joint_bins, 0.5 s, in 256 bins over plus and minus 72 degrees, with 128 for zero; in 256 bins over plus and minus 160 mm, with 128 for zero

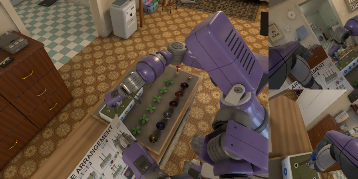R joints 124 4 -85 82 57 -70 38, 586 143 154, 17 -12 -98, 76 65 5, 0, tips 16 36 124, 17 55 125, 6 45 67, -10 41 59. L joints 136 117 -59 127 123 -62 -2, 343 351 352, 40 -26 -88, -83 29 -47, 96, tips 15 12 123, 21 -106 124, 4 -106 125, -13 -107 122. Torso joints 339. Base. Camera 223 503 909, 33 -52 -78, -88 -46 -7

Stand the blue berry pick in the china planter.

127 128 127 128 126 129 129 0 128 128 128 128 128 128 128 128 128 128 128 128 128 128 128 128 128 128 128 255 128 128 128 128 128 128 128 128 128 128 128 128 128 128 128 128
